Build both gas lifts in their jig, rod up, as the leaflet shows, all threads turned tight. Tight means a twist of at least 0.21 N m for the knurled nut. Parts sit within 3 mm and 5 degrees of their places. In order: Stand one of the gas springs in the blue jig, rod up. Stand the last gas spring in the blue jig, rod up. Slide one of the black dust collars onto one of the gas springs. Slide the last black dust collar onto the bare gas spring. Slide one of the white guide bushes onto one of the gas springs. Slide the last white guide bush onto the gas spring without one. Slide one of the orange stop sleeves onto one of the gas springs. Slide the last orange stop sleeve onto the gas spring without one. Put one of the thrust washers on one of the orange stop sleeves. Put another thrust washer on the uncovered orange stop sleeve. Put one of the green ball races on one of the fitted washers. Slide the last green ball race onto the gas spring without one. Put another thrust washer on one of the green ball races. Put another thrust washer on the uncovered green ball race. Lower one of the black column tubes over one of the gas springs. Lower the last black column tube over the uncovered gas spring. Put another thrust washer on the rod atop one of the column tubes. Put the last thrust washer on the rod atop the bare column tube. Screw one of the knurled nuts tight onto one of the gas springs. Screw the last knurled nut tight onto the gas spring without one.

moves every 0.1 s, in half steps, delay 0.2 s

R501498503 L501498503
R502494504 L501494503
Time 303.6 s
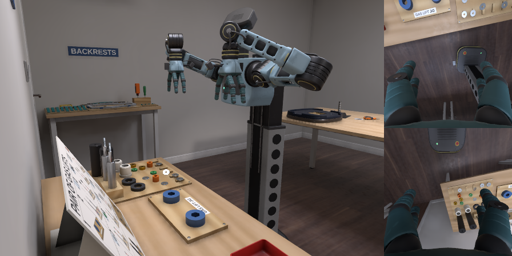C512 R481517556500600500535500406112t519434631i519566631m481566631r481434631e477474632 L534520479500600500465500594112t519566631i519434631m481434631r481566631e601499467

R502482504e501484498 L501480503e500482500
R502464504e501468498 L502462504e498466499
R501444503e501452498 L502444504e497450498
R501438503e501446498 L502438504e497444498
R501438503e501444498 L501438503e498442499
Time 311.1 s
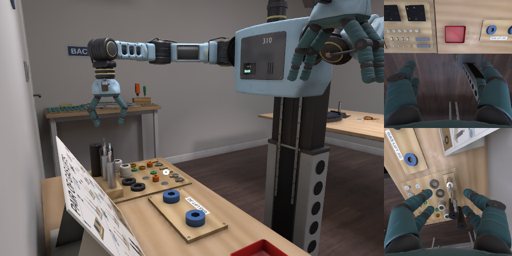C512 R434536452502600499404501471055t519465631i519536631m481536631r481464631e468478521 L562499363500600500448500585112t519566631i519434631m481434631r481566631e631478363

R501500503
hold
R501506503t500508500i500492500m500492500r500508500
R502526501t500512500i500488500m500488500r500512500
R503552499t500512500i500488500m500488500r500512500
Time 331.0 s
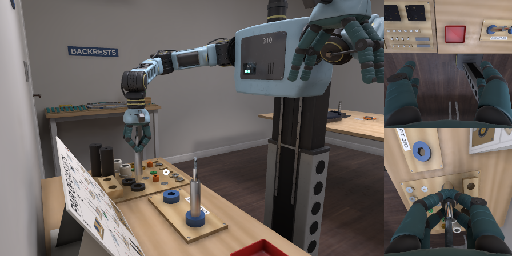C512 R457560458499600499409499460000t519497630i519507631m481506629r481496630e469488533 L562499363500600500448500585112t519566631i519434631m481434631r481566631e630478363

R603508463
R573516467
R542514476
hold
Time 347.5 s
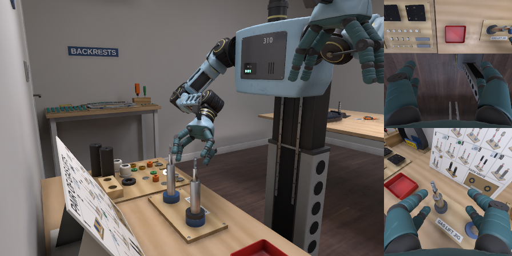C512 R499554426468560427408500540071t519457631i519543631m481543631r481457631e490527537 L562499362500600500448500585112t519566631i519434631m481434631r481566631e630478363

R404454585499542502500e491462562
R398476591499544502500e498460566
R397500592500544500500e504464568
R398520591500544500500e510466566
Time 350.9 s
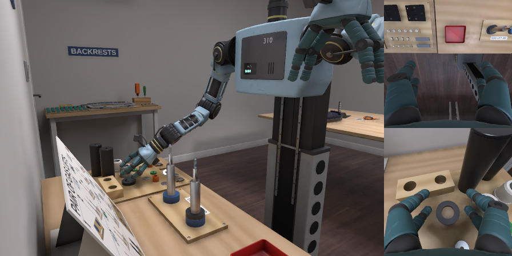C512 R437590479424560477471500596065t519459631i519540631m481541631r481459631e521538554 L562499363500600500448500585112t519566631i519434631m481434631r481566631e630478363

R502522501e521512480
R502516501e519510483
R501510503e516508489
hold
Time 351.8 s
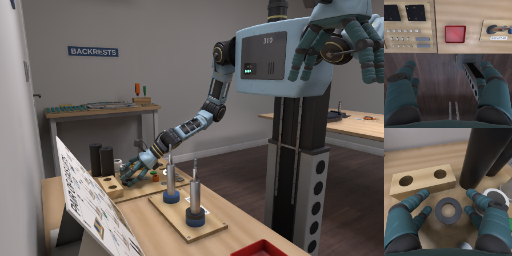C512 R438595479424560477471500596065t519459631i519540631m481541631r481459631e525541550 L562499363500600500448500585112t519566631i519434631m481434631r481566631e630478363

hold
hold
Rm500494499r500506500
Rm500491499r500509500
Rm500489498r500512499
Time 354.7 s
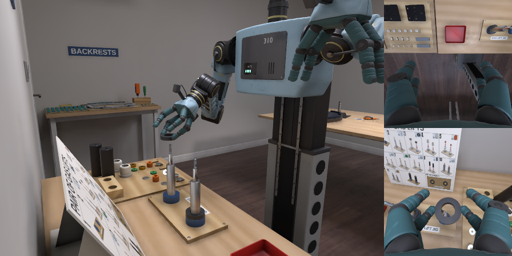C512 R481543447439560449436500577065t519459631i519541631m481532631r481468632e524543543 L562499362500600500448500585112t519566631i519434631m481434631r481566631e630478363

hold
hold
hold
R498504499
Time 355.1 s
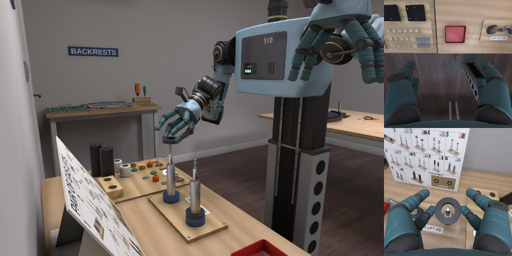C512 R483544444440560447434500575065t519459631i519541631m481532631r481468632e524544542 L562499362500600500448500585112t519566631i519434631m481434631r481566631e630478363

R495512497
R495536497
R497562501
R499580502e513492529
R501584503e512492528
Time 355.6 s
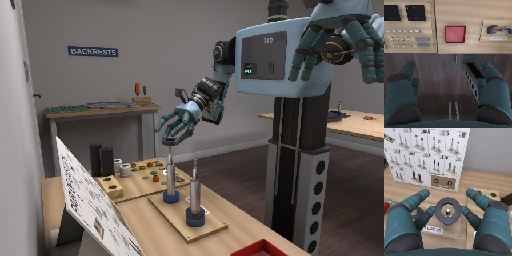C512 R482545444440560447433500575065t519459631i519541631m481532631r481468632e524544542 L562499362500600500448500585112t519566631i519434631m481434631r481566631e630478363

R502568504
R502552504
R502538504
R501534503
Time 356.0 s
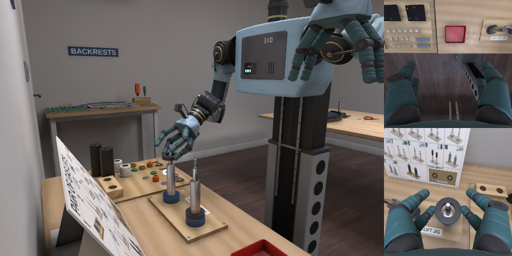C512 R482559443440560447434500575065t519459631i519541631m481532631r481468632e526543546 L562499363500600500448500585112t519566631i519434631m481434631r481566631e630478363

R501548503
R500568504
R501588503e510500506
R501596503e510502503
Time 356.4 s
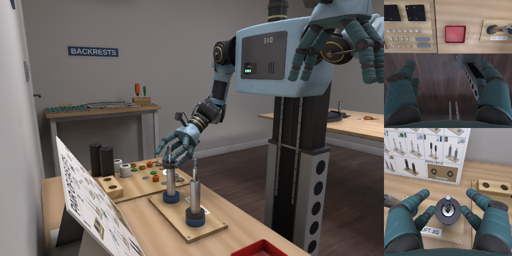C512 R482565443440560447434500575065t519459631i519541631m481532631r481468632e528542547 L562499362500600500448500585112t519566631i519434631m481434631r481566631e630478363

R501590503e508502498
R502576504e509504496
R501558503
R502542504
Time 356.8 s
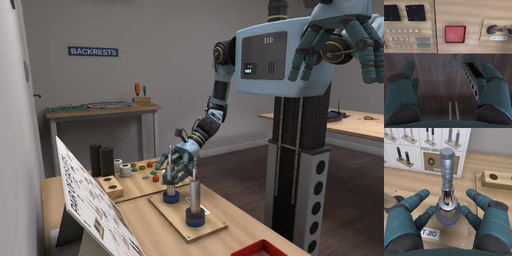C512 R482579443440560447434500575065t519459631i519541631m481532631r481468632e530543547 L562499362500600500448500585112t519566631i519434631m481434631r481566631e630478363

R501526503
hold
hold
hold
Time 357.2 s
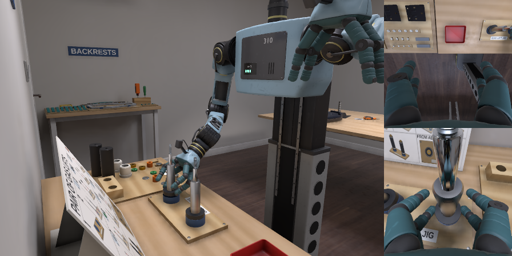C512 R482587443440560447434500575065t519459631i519541631m481532631r481468632e531543547 L562499362500600500448500585112t519566631i519434631m481434631r481566631e630478363

hold
Rm500499500r500501500
Rm500501500r500501500
Rt500498500i500502500m500502500r500498500
Rt500495500i500505500m500503500r500496500
Rt500496500i500504500m500504500r500495500
Rt500499500i500501500m500503500
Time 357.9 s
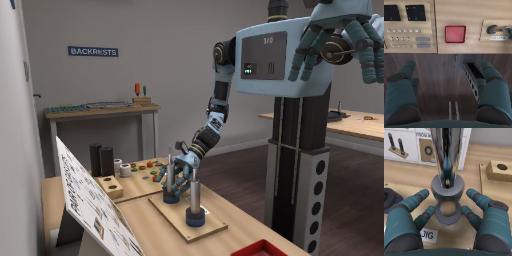C512 R482588443440560447433500575066t519459631i519541631m481534632r481467632e531543546 L562499362500600500448500585112t519566631i519434631m481434631r481566631e630478363

Rt500501500m500508500r500492500
Rr500493499
R510490511t500501500r500495499
R525474524
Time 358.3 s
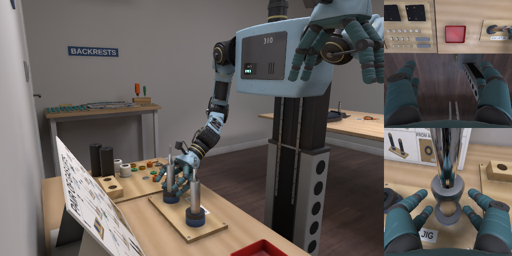C512 R482588443440560447433500575072t519456631i519544631m481539632r481460632e531543546 L562499362500600500448500585112t519566631i519434631m481434631r481566631e630478363

R536448537
R538418546e510478554
R526390543e497476549
R507370535e483480536
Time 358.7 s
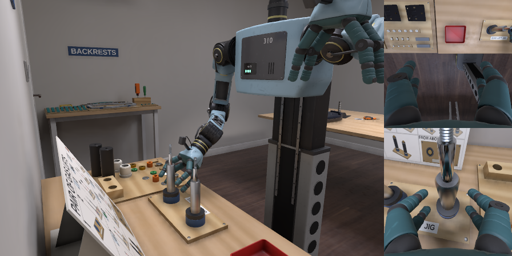C512 R486583447440561447433500575071t519457631i519543631m481543632r481457631e533542550 L562499362500600500448500585112t519566631i519434631m481434631r481566631e630478363

R488358528e472486520
R475356527e462490510
R453378540
R429418558
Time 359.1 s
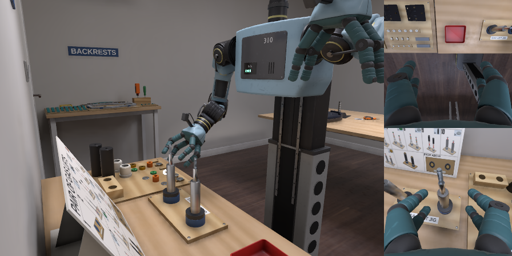C512 R487563452441561447433500575071t519457631i519543631m481543632r481457631e531539556 L562499363500600500448500585112t519566631i519434631m481434631r481566631e630478363

R407466575
R395508584e453426584
R390534588e460418583
R387548589e463418574
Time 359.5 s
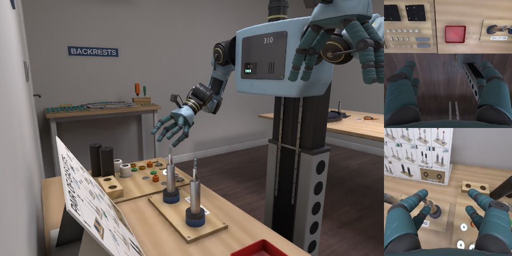C512 R475551461441561447433500574071t519457631i519543631m481543632r481457631e523534562 L562499362500600500448500585112t519566631i519434631m481434631r481566631e630478363

R387552589e469424561
R389554590e470430547
R389554590e470438536
R389556590e468446523
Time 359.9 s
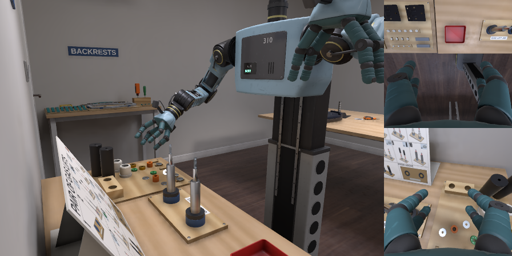C512 R460558473441561447433500574071t519457631i519543631m481543632r481457631e517521575 L562499363500600500448500585112t519566631i519434631m481434631r481566631e630478363

R393562588e468460511
R398572582e468478500
R417580570e472498488
R441580549
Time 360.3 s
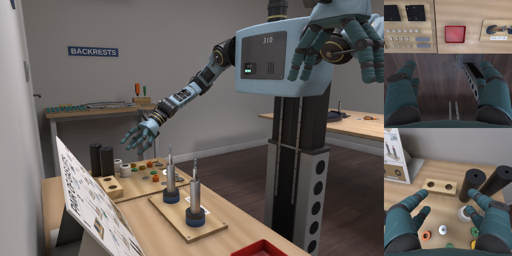C512 R440569488441560447433500574071t519457631i519543631m481543632r481457631e512512579 L562499363500600500448500585112t519566631i519434631m481434631r481566631e630478363

R467566529
R487542513
hold
hold
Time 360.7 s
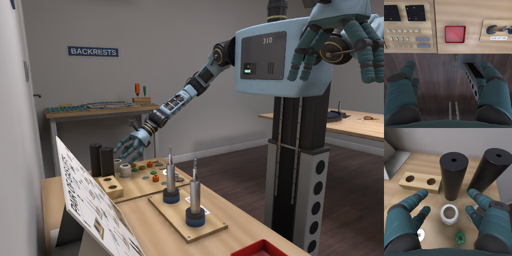C512 R430581496441560447433500575071t519457631i519543631m481543632r481457631e508513577 L562499363500600500448500585112t519566631i519434631m481434631r481566631e630478363

hold
hold
Rt500506500i500495500m500496500r500505500
hold
Rt500505500r500505500
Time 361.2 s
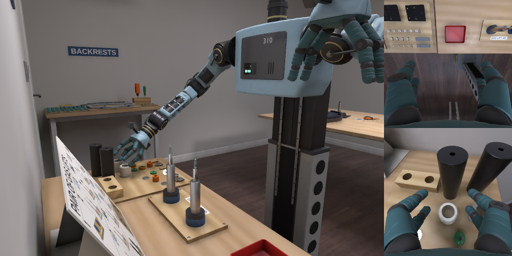C512 R430582496440560447433500575071t519457631i519543631m481543632r481457631e508514576 L562499363500600500448500585112t519566631i519434631m481434631r481566631e630478363

Rt500503500i500496500m500496500r500504500
Rt500504500i500495500m500496500r500505500
Rt500513498i500480497m500481497r500520497
R501500503t500505499i500493499m500493499r500507499
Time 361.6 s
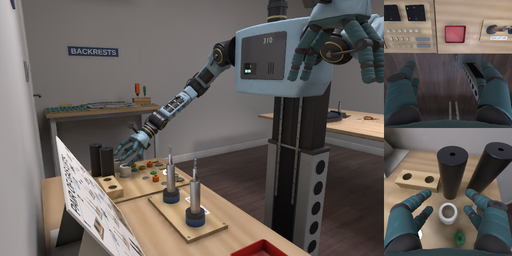C512 R430582496440560447433500575059t519463631i519538631m481539632r481462631e508514576 L562499363500600500448500585112t519566631i519434631m481434631r481566631e630478363

R501510503t500497500i500503500m500502500r500497500
R501520503
R502528501t500495501
R503530499
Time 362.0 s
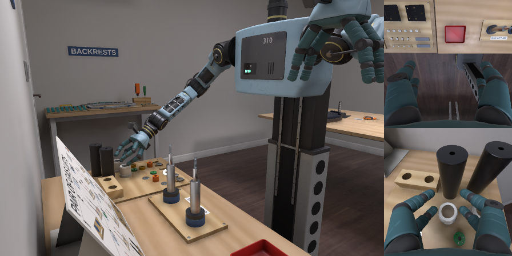C512 R430583497440560447433500575048t519467630i519531631m481532631r481469630e508514576 L562499363500600500448500585112t519566631i519434631m481434631r481566631e630478363

R503526499
R502518501
hold
hold
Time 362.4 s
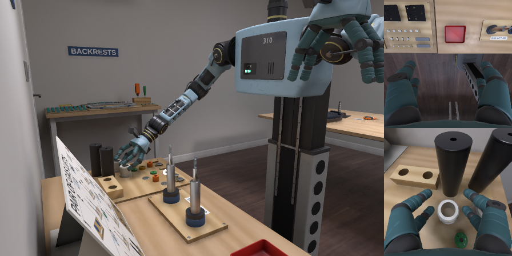C512 R430587496440560447433500575055t519464631i519535631m481536631r481465631e509517574 L562499363500600500448500585112t519566631i519434631m481434631r481566631e630478363

hold
R502500501
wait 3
Rm500493500r500508500
Rm500490500r500510500
hold
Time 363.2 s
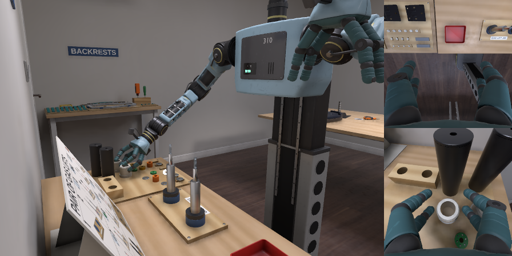C512 R430589496440560447433500575055t519464631i519536631m481536631r481465631e509518574 L562499363500600500448500585112t519566631i519434631m481434631r481566631e630478363

hold
Rm500494499r500505500
Rm500491499r500507500
Rm500488498r500510500
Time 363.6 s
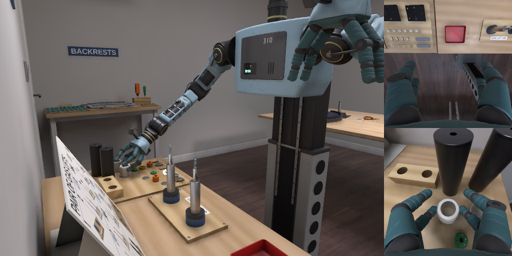C512 R430589497440560447433500575055t519464631i519536631m481529632r481472631e509518574 L562499363500600500448500585112t519566631i519434631m481434631r481566631e630478363

Rm500486497r500512499
Rm500485496r500514497
Rm500484496r500515496
hold
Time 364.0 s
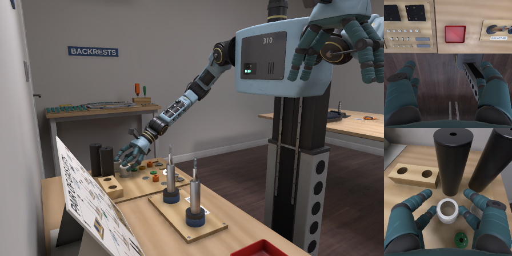C512 R430589497440560447433500575055t519464631i519536631m481527632r481472632e509518574 L562499363500600500448500585112t519566631i519434631m481434631r481566631e630478363

hold
R504472498
R510442492
R522404478
R536384463e498454531
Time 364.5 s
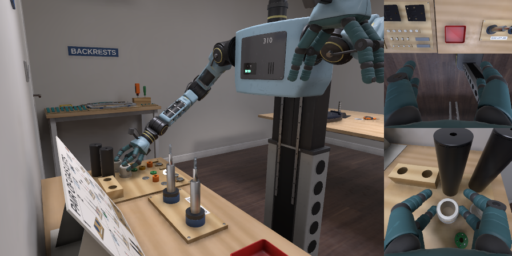C512 R430588496440561447434500575055t519464631i519536631m481527632r481472632e509518574 L562499363500600500448500585112t519566631i519434631m481434631r481566631e630478363

R554382444e501468522
R569392427e502488508
R580406415
R587416407
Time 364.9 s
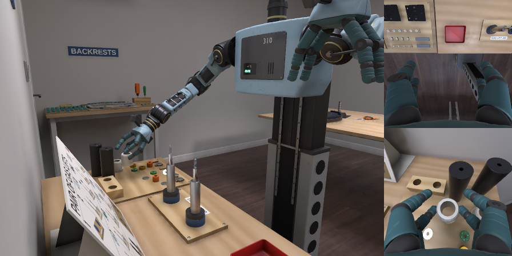C512 R433575493440561447434500575056t519464631i519536631m481527632r481472632e509511579 L562499363500600500448500585112t519566631i519434631m481434631r481566631e630478363

R589420404
R592424403e502566450
R592424403e497572433
R592424403e495576418
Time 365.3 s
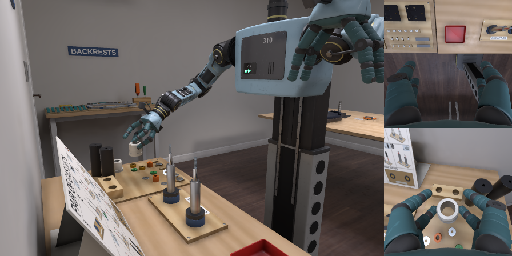C512 R446560479440561448434499575056t519464631i519536631m481527632r481472632e511516576 L562499363500600500448500585112t519566631i519434631m481434631r481566631e630478363

R592426403e494578399
R593426402e493578382
R594430400e493572366
R595438398e498564355
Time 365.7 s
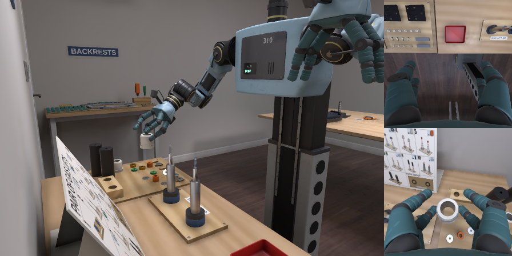C512 R460548464440561448434499575056t519464631i519536631m481527632r481472632e511528564 L562499363500600500448500585112t519566631i519434631m481434631r481566631e630478363

R599456396e507552353
R602474393e518542355
R604486390e528530361
R606494391e536520368
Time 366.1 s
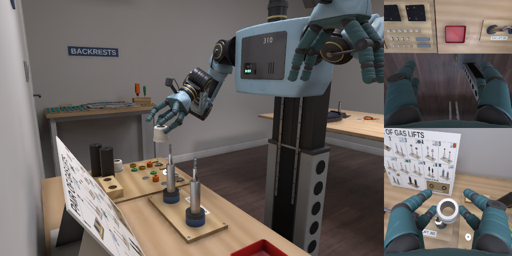C512 R475538447440560448434499575056t519464631i519536631m481527632r481472632e510539542 L562499363500600500448500585112t519566631i519434631m481434631r481566631e630478363

R606498391e541510376
R601502395e542502385
R578510407e535496409
R549518425
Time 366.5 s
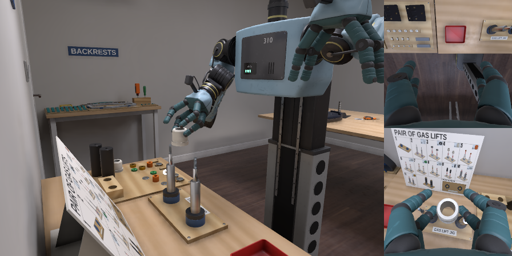C512 R493536427440561448434499575056t519464631i519536631m481527632r481472632e515543520 L562499362500600500448500585112t519566631i519434631m481434631r481566631e630478363

R523518453
hold
hold
hold
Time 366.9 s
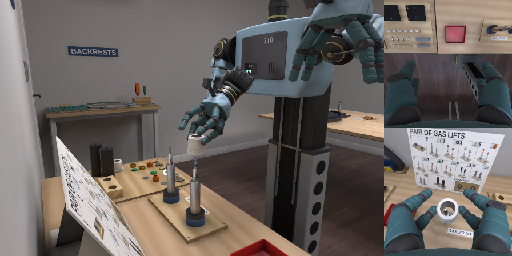C512 R503538414440560448434499575056t519464631i519536631m481527632r481472632e520542507 L562499362500600500448500585112t519566631i519434631m481434631r481566631e630478363

hold
hold
R496504500
R490512497
R490536497
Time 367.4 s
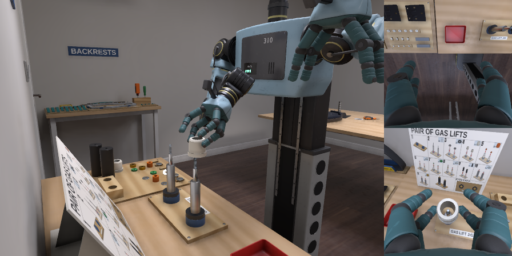C512 R503538413440560447433500575056t519464631i519536631m481527632r481472632e520542507 L562499362500600500448500585112t519566631i519434631m481434631r481566631e630478363

R494560499
R497578501e501508531
R501582503e501508531
R501568503
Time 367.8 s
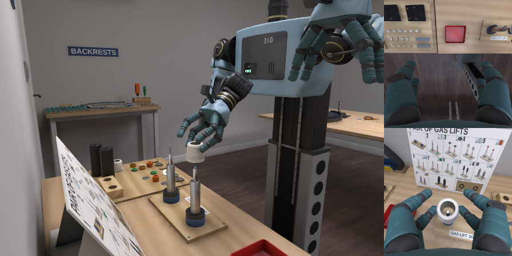C512 R502543412440560447434500575056t519464631i519536631m481527632r481472632e520543508 L562499362500600500448500585112t519566631i519434631m481434631r481566631e630478363

R502550504
R501536503
R502532504
R501542503
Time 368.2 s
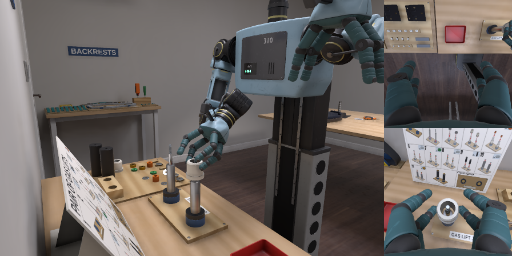C512 R502554412440560447434500575056t519464631i519536631m481527632r481472632e521544513 L562499362500600500448500585112t519566631i519434631m481434631r481566631e630478363

R501556503
R500574504e501502514
R500586504e501502514
R502582504e500502512
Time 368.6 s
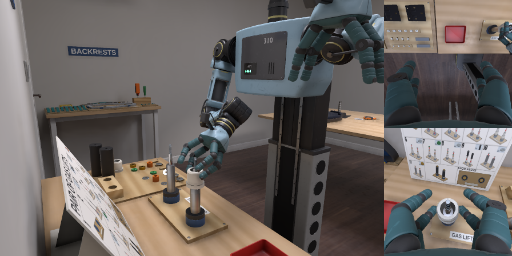C512 R502561411440560447434500575056t519464631i519536631m481527632r481472632e522544514 L562499362500600500448500585112t519566631i519434631m481434631r481566631e630478363

R502570504
R502554504
R501538503
R501522503
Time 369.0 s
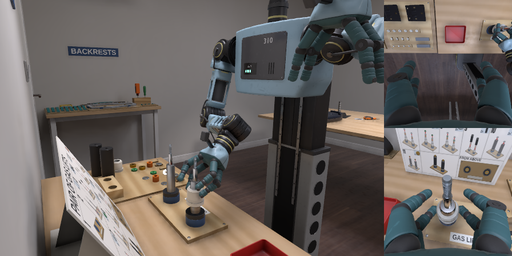C512 R502574412440560447434500575056t519464631i519536631m481527632r481472632e522545516 L562499362500600500448500585112t519566631i519434631m481434631r481566631e630478363

R501510503
hold
hold
Rm500499500r500502499
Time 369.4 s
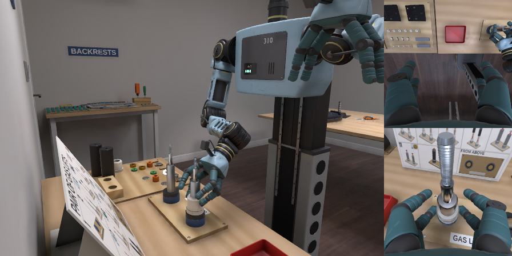C512 R502579412440560447434500575056t519464631i519536631m481527632r481472632e522545517 L562499362500600500448500585112t519566631i519434631m481434631r481566631e630478363

Rr500501500
Rt500499500i500501500m500501500r500499500
Rt500496500i500504500m500502500r500497500
Rt500495500i500505500m500504500r500496500
